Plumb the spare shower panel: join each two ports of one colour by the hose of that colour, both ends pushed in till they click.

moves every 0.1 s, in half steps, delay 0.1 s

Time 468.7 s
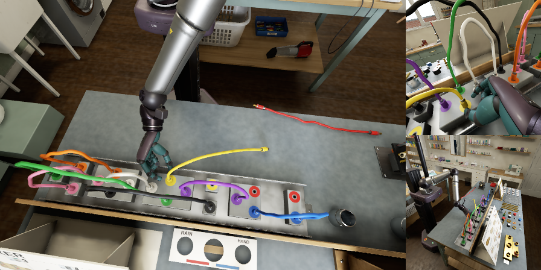C566 R470646282549567444425500434016t517525624i515569626m507544568r490541560l478540554e510543355

R485488548527554516500r500500502l500500502
R490490543531558515500r500500502
R495492538534560514500i500499500m499500501r500498503l501499502
R498494534535560510500t500510498i501489497m499500500r500499501
R501496533536560506500t500503500i500497500m500500501r500499501e569538555
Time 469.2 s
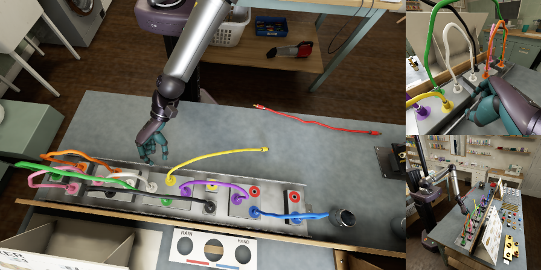C566 R465644292520582445406500466016t515525624i515569626m507543573r490541565l478539558e525538370

R501494531536560504500t501513497i502486496m500500499r500500499l500500499e544532533
R499496531537560500500t500497501i500503501m500500501r500500501l500500501e521526509
R498496528535560498500i499504501e499520487
R496496528536560496500t499494502r500500501l500500501
R492494527537560492500
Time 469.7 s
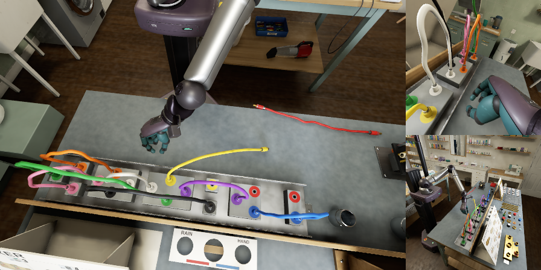C566 R465644300497594466401501511007t515530624i516563625m506543574r490540566l479539560e534544376

R489494528535560490500
R487496528534560485500
R485498527531560482500
R481498529530560478500
R479498530528560476500
